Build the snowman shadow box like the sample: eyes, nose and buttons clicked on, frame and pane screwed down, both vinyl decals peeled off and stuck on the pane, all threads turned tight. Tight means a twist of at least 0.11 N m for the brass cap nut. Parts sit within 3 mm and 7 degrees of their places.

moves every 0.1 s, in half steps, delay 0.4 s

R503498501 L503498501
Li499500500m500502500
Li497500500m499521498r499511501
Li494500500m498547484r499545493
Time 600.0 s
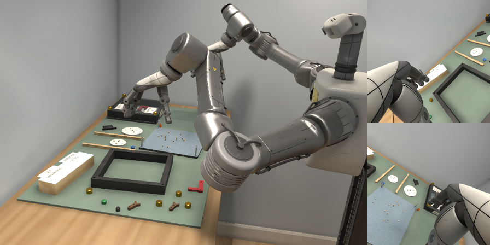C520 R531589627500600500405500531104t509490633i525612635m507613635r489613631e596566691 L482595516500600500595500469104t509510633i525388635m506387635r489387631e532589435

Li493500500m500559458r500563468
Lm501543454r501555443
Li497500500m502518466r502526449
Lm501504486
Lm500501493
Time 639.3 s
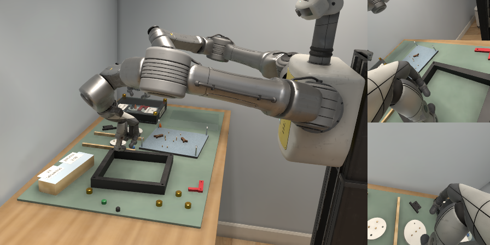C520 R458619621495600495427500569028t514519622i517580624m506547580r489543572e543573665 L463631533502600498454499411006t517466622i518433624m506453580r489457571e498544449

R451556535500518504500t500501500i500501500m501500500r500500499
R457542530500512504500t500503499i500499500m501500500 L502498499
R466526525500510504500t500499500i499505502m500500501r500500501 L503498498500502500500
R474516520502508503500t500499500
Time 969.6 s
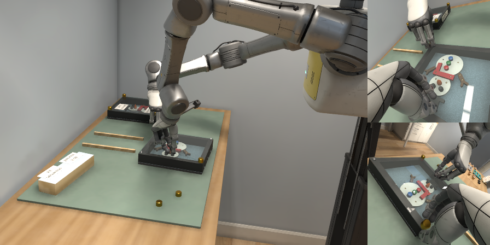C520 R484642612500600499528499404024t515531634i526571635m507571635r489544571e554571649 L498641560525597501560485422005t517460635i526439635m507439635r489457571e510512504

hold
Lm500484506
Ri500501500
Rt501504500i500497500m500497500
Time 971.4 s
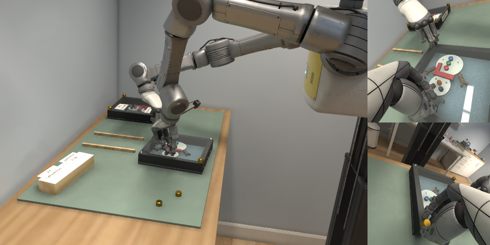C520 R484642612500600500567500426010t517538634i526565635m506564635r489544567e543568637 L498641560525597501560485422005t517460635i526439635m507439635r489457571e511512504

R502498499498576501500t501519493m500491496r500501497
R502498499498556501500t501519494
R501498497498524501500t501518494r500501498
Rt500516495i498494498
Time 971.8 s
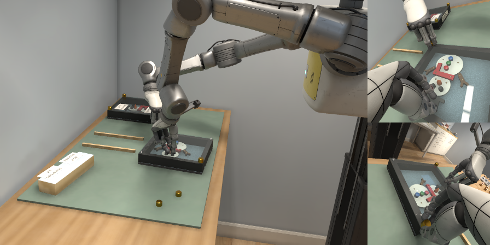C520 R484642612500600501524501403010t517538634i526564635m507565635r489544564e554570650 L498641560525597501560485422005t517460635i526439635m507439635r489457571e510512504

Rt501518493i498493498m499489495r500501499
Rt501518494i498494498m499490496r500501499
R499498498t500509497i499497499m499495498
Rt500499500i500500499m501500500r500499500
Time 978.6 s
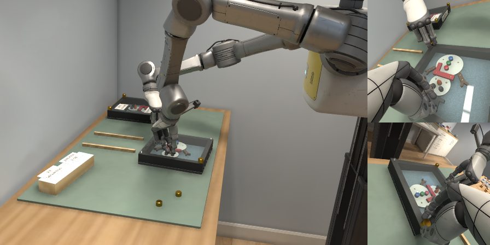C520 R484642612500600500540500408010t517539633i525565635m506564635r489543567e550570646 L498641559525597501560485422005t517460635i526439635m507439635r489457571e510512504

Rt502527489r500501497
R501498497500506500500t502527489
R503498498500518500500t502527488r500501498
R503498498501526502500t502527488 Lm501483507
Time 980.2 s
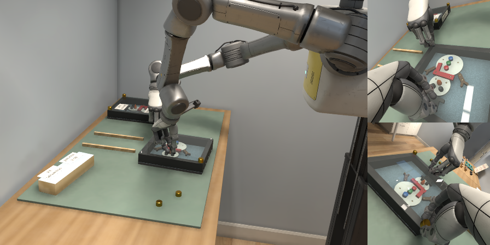C520 R484642612500600500499500400009t517538634i526564635m507563635r489546561e560571655 L498641560525597501560485422005t517460635i526439635m507439635r489457571e510512504

R503488498m500501500 L503474498
R502480499 L503450498m501488505
R503468498t500500499i499500500m499501500 L501452481500498500500m500505499
R505458497t500499500i500501500m500502500 L490472455501492502500m499514495
R503466477500486500500t499494500i500506500m500506500r500498504 L480484430501484502500m499514494
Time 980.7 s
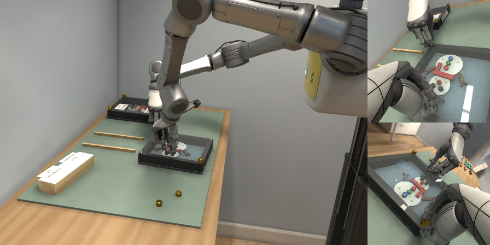C520 R484642612501600500499500400012t516536634i526565635m507564635r489546561e561571655 L499640559525597501560485422009t517460635i526439635m507431639r489457571e511509504

R503484450500468500500t499491501i500509500m500509500r500499506 L474486411499480503500m499509496
R505498425500448500500i500506500 L468482398499474505500
R507504413500432500500r501499506 L469478388499468505500
R510504411500422500500 L470472385499464505500
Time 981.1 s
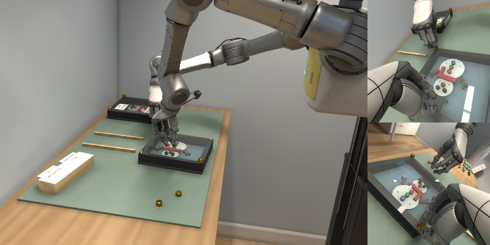C520 R485635612500600500500500400014t516536633i526567635m507565635r489546561e560567657 L497632554524597502564486424008t517460635i526439635m507433638r489457571e510502494

R512502414500420500500r501498504 L468470386498462508500
R510502418502420499500 L468468386496458509500e519496385
R510502422503420501500 L468466386495456507500e526500385
R508502426501420502500 L468468386494458506500e531500399
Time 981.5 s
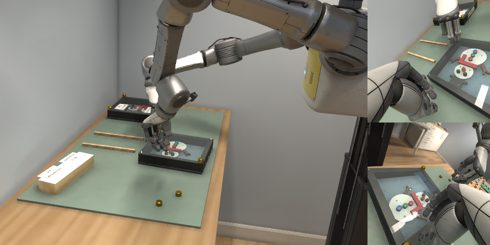C520 R485635596500600499542500409030t515528634i526574635m507574635r489544568e547568643 L489628531520598506579488440005t517460635i526439635m506439636r489457571e508500467

R507504429500420500500 L467468387492458507500e535500410
R508504430502418499500 L468468389492456507500e536496426
R509504432502418499500 L468468389494458506500e538502427
R510502434500420500500 L466468390493460504500e537500437
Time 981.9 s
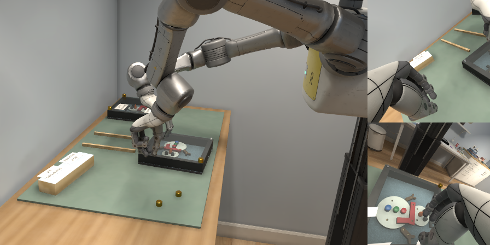C520 R487636578500600500587500451030t515528634i526574635m507574635r490543571e534565622 L481620506511599509595492469005t517460635i526439635m506439636r489457571e515499440

R510502434501420502500 L466470390491462505500e535494449
R509504437501420502500 L468472398491466505500e534506450
R508504438500420500500 L470474409493470504500e529510458
R509504437500420500500 L473480418494476501500e520504475
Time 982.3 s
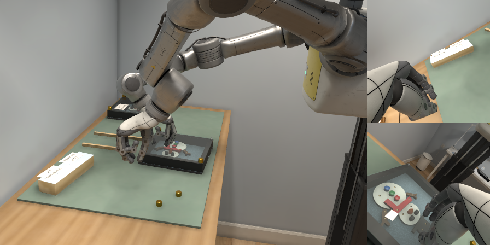C520 R489637563501600500599499511030t515528634i526574635m507574635r490543571e527561600 L473614481504600507600496501005t517460635i526439635m506439636r489457571e524499422

R509504437501420502500 L479486431496482500500e514500485
R509504437498420501500 L483490447497486502500
R508504435498420501500 L488492460497490502500
R508504435500420500500 L495494475
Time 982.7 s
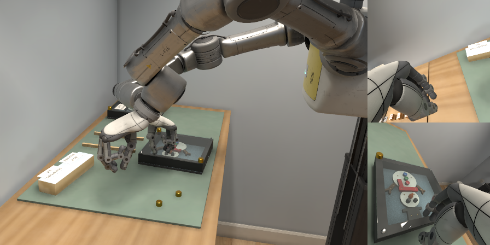C520 R490639548501600500574500567030t515528634i526574635m507574635r490543571e525557583 L466608458500600503597499526005t517460635i526439635m506439636r489457571e532499412

R509504432500420500500e506488455 L499498491498498501500
R510504429498420501500e508508470
R511504427498420501500e509518476
R511506424498420501500e511530480
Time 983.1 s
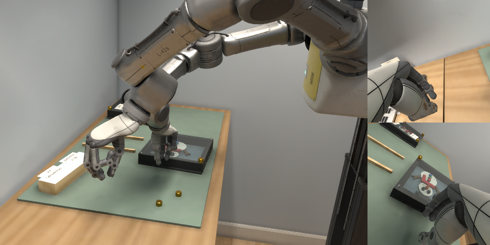C520 R491640533500600500521500598030t515528634i526574635m507574635r490543571e525553572 L462607446500600501594500535005t517460635i526439635m506439636r489457571e534499410

R510506418498420501500e512528481
R510506418498426501500e512524481
R510506425499436503500e511520480
R509508439497452502500
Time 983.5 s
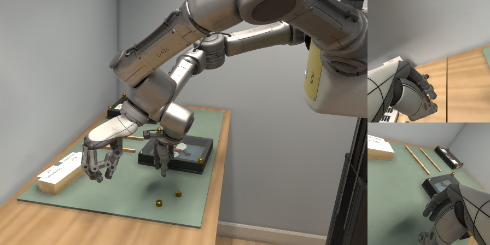C520 R493641517501600500460500592030t515528634i526574635m507574635r490543571e527555567 L462607446500600500593500536005t517460635i526439635m506439636r489457571e534499410

R508508454497466502500e508512486
R504506475498480501500e508514493
R502502492498492501500
hold
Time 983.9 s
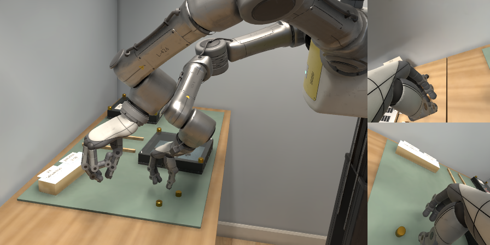C520 R494643499501600501419500559030t515528634i526574635m507574635r490543571e529558562 L462607446500600500593500536005t517460635i526439635m506439636r489457571e534499410

hold
hold
hold
L505496504
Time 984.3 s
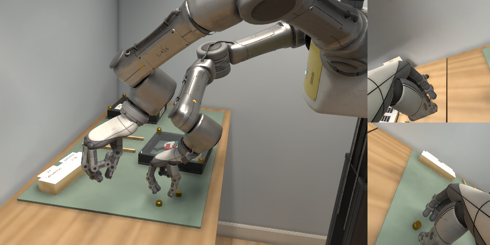C520 R495644494500600501412500547030t515528634i526574635m507574635r490543571e530560561 L462607446500600500593500536005t517460635i526439635m506439636r489457571e534499410

R503498505 L504496507
hold
hold
hold
R494518497
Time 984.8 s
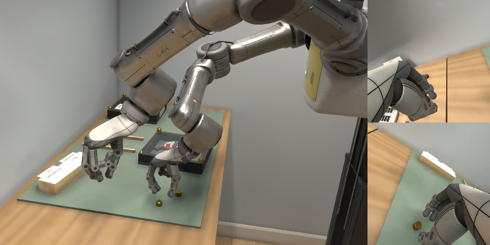C520 R495644494500600500412500548030t515528634i526574635m507574635r490543571e530560562 L462607446500600500593500536005t517460635i526439635m506439636r489457571e534499410

R487536494
R493536495
R497524499e515532494
R503514501e512528500
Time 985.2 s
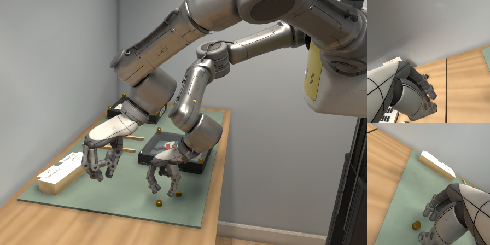C520 R494646494500600500412500548030t515528634i526574635m507574635r490543571e530561561 L462607447500600500593500536005t517460635i526439635m506439636r489457571e534499410

R504508502e508516502
Re506512499
hold
hold
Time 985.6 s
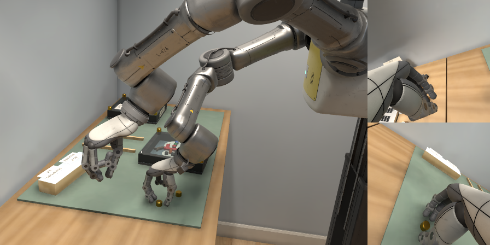C520 R493653493500600500412500548030t515528634i526574635m507574635r490543571e533567559 L462607446500600500593500536005t517460635i526439635m506439636r489457571e534499410

Rt500502500i500499500m500499500
Rt501505500i500496500m500496500
hold
Rt501505500i500496500m500496500
Rt501504500i500496500m500496500
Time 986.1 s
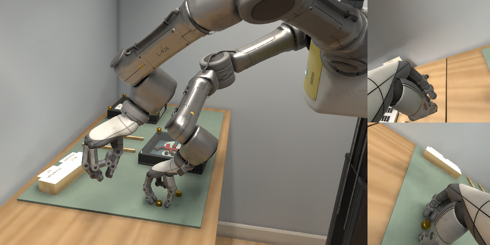C520 R493653493500600500412500548030t515528634i526573635m507574635r490543571e534568560 L462607446500600500593500536005t517460635i526439635m506439636r489457571e534499410

Rt501504500i500496500m500496500
Rt501504500i500496500m500496500
Rt501504500i500496500m500495500
Rt501505500i500496500m500495500
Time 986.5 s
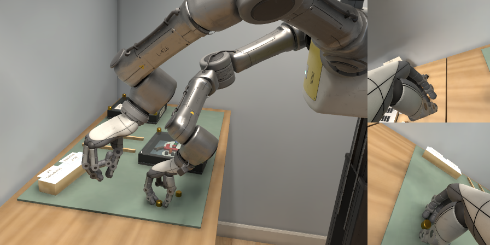C520 R493653493500600500412500548019t516533634i526569635m507569635r490543571e534568560 L462607446500600500593500536005t517460635i526439635m506439636r489457571e534499410

Rt500500499i500495500m500501500
Rt500500499i500497500
Rt501509497i499498499m500495498
Rt502517496i498496498m500492497r500500497
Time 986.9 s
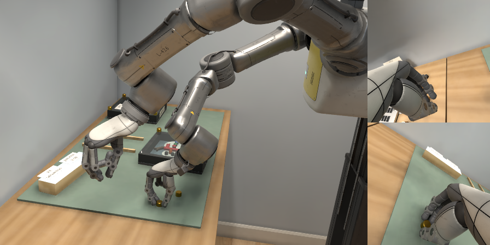C520 R493653493500600500412500548013t516535635i526564635m507565636r490543571e534568560 L462607446500600500593500536005t517460635i526439635m506439636r489457571e534499410

Rt501513497i499497498m500493498
Rt501513496i499495498m500493497r500500497
Rt501513496i499494498m500492497r500500497
Rt501513496r500500497
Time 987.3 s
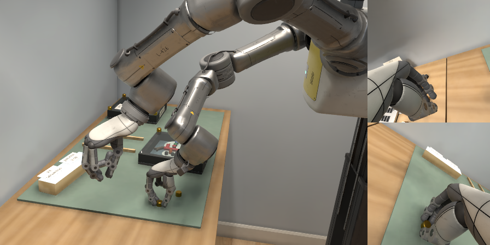C520 R493653493500600500412500548011t516537634i526563635m507565635r490543570e534568560 L462607446500600500593500536005t517460635i526439635m506439636r489457571e534499410

Rt501513496r500500497
Rt501513496r500500497
Rt501513496r500501497
R502488503t501513496
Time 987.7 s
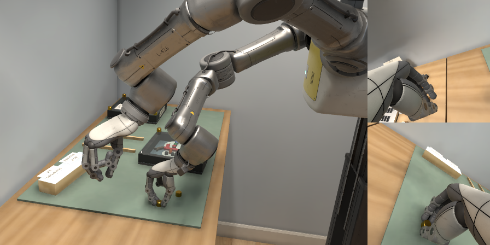C520 R493653493500600500412500548010t516537634i526563635m507565636r490543566e534568560 L462607446500600500593500536005t517460635i526439635m506439636r489457571e534499410

R502476503t501513496r499501498
R503464501t501513496r499501498
R503454501499500498500t501513496
R503444501t501513496r500502499
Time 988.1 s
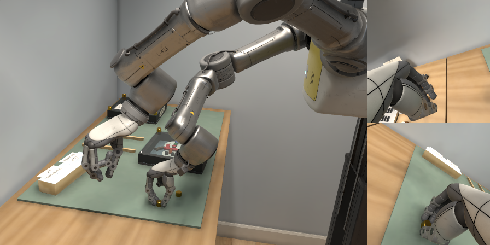C520 R493652493500600500412500548011t516537634i526563635m507565636r490544563e533567560 L462607446500600500593500536005t517460635i526439635m506439636r489457571e534499410

R502438503t501513496m499491496
R503442501t501514496
R501452502t501516495i499493498m499490496
R501472502t501514496i499494498m499491496
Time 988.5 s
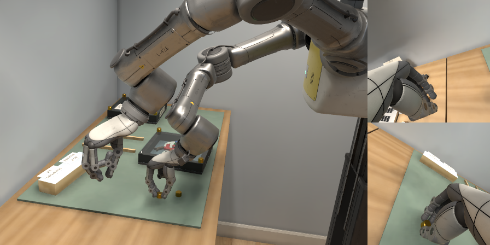C520 R493643493500600500412500548010t516537634i526563635m507565636r489545561e530562562 L462607446500600500593500536005t517460635i526439635m506439636r489457571e534499410

R503490501t501512496
Rt501512496
Rt501513496
Rt501513496i498495498m500492497 B500500499
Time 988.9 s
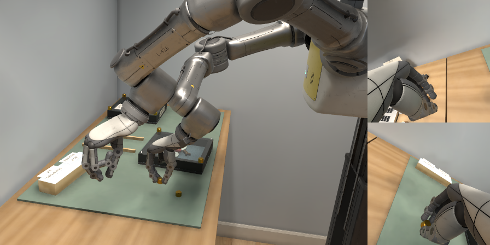C520 R493633493500600500412500548010t516538634i526563635m507565636r489546560e528556564 L462607446500600500593500536005t517460635i526439635m506439636r489457571e534499410

Rt501513496 B503498491
Rt501513496 B507494475
Rt500513496 B512490459
Rt500513496 B515487446
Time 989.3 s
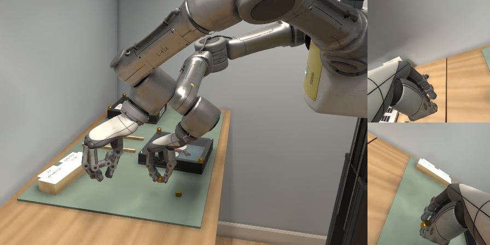C520 R493633493500600500412500548010t516537634i526562635m506564635r489546560e528556564 L462607447500600500593500536005t517460635i526439635m506439636r489457571e534499410

Rt500513496 B518485438
Rt500513496 B519484435
R506496499t500513496 B518485438
Rt500513496m500492496 B515487446
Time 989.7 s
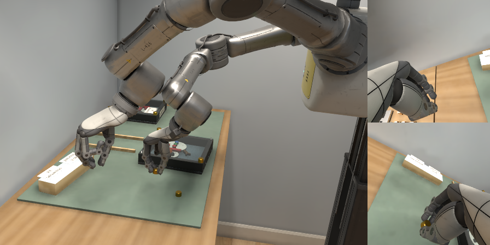C520 R486633514500600500418500558010t516537634i525563635m506564636r489546560e529556580 L450607471500600500597500525005t517460635i526439635m506439636r489457571e517499427

Rt500513496 B511490459
Rt500513496 B507494475
Rt500513496 B503498490
Rt500513496
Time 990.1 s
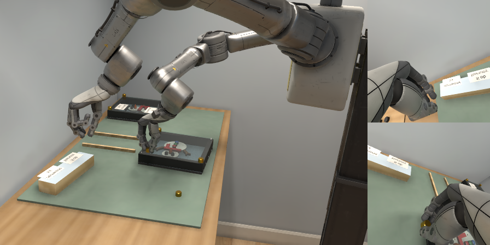C520 R479633550501600499430501572010t516537634i525563635m506564636r489546560e534556606 L436607515500600500600500506005t517460635i526439635m506439636r489457571e494499458

Rt500513496
Rt499513496
Rt499513496
Rt499513496
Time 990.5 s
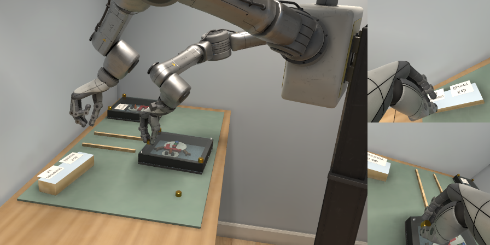C520 R479633558500600500434501575010t516537634i525563635m507564635r489546560e536556612 L434607524500600500600500502005t517460635i526439635m506439636r489457571e490499465

Rt499513496
Rt499513496
Rt499513496
Rt499513496
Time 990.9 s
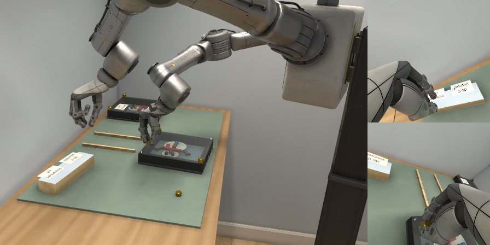C520 R479633558500600500434501575010t516537634i525563635m507564635r489546560e536556612 L434607525500600500600500502005t517460635i526439635m506439636r489457571e489499466

R504496502t499513496 L504496502
R506492506t499513496 L506490503
R508486507t499512496 L510486506
R514484508500496500500t499512496 L516488507
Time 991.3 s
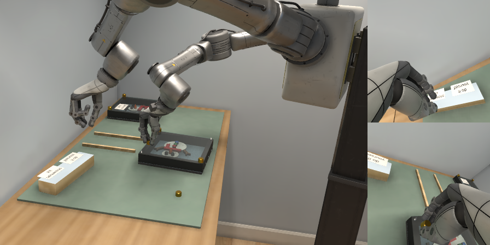C520 R479633558500600500434500575010t516537634i525563635m507564635r489546560e536556612 L434607524500600500600500502005t517460635i526439635m506439636r489457571e489499466

R521486513500490500500t499513496 L522490510500504500500
R532488523500478500500t499513496 L531494517502508499500
R547488533500466500500t499513496 L545502525503512498500
R563492544500450500500t499514495i500495498m500491496 L561512534504516495500
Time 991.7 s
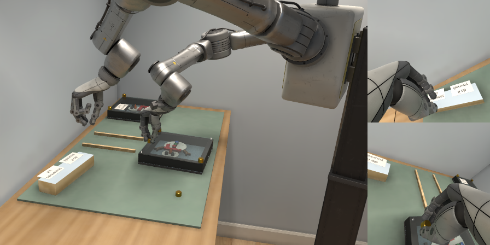C520 R480631559500600500433500574011t516537634i525563635m507564635r489546560e536555614 L436605525500600500600500502005t517460635i526439635m506439636r489457571e490498465

R579496556500438500500t499516495i499494498e530474619 L574522540504524495500
R594502566499432498500t499518494i499493498m499489495e544474627 L585536546506532494500
R604508571499436498500t499518494e554472624 L591548549508538490500
R608514574499448498500t499518494e560474615 L594556550507542489500
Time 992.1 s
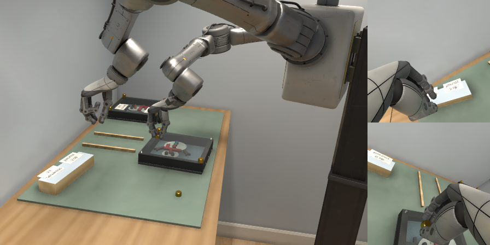C520 R490629566500600500416500554010t516537634i525563635m507564635r489546560e538550630 L445606530502600502600499493005t517460635i526439635m506439636r489457571e490498465

R604516571501460497500t499517494e562482598 L593558548507544489500
R597516566501474497500t499517494 L592560551506544487500
R589518561499484498500t499517494 L591560549506542487500
R578518554499492498500t498517494 L585554546505538488500e475542549
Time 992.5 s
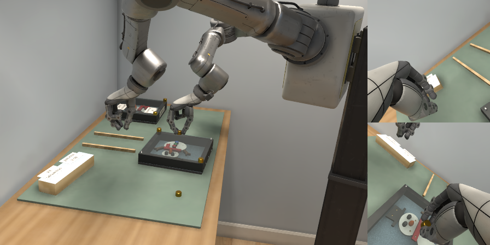C520 R511631581499600500401499511010t516538634i526563635m506564635r489546560e549544657 L464616541509599505594494465005t517460635i526439635m506439636r489457571e487503468

R565516543502496499500t498517494 L578548542503532489500e477538553
R547516533t498517494 L566540538502524492500e482538548
R534516522t498517494 L555532531503518494500e486534540
R518510511t498517494 L545526522502514496500
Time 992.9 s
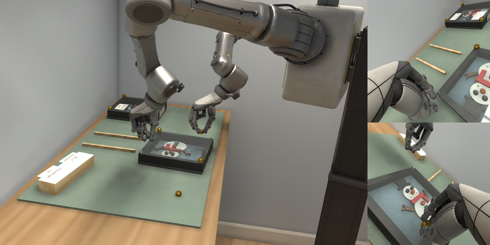C520 R530635594500600499400500497010t516538634i526563635m506564635r489546560e562543673 L484629552519598505577488437005t517460635i526439635m506439636r489457571e482512476

R506504503t498517494 L532520516501510497500
Rt498517494 L516512507
Rt498517494 L505504501
Rt498517494
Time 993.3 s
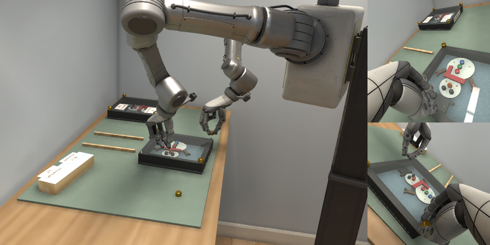C520 R538638600500600500400500496010t516538634i526563635m506564635r489546560e568545678 L496637559525597503566485426005t517460635i526439635m506439636r489457571e479520485

Rt498517494
Rt498517494
Rt497517494 L503498501
R502500499t497518494i498492497 L503502501
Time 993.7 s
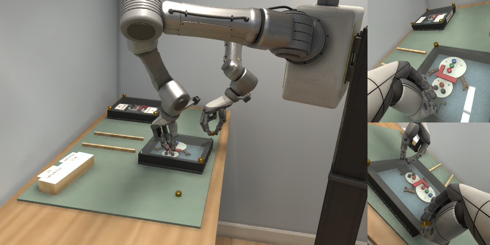C520 R538638600500600500400500496010t516538634i526563635m506564635r489546560e568545677 L498639560526597502564485425005t517460635i526439635m506439636r489457571e478522486

R501506497t497518494m500489495 L503508501
R500508496t497518494 L502514499
R501508497t497518494 L502514499
R502506499t497519494 L502510499
R503506501t497519494 L504508500
R503504501t497519493 L503510498
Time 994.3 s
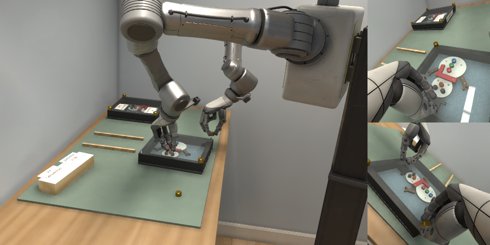C520 R537639599500600500400500496010t516537634i526562635m506564635r489546560e567547677 L498640560526597502564485425005t517460635i526439635m506439636r489457571e478523486

R502504499t497519493 Lm501497502
R503502498500506500500t497518493 Lm501495503
R502500499500522500500t497518494
R502500499500542500500t497518494 L505506497m501493504
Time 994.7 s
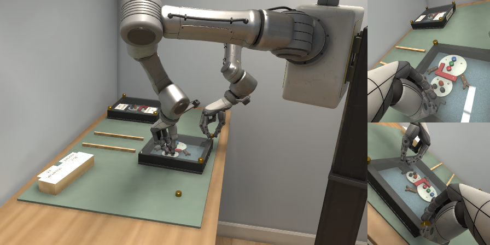C520 R537641599500600500400500496009t516538634i526562635m506564635r489546560e567548677 L498642560525597502564485425004t517460635i526439635m506442633r489457571e478525487

R502500499500564500500t497518494 Li500500501
R501500497500582500500t496518493e481572456 Lm500492505
R501500497499598498500t496518493e449542428 Lm500491505
R501500497502608499500t496518493e422502409
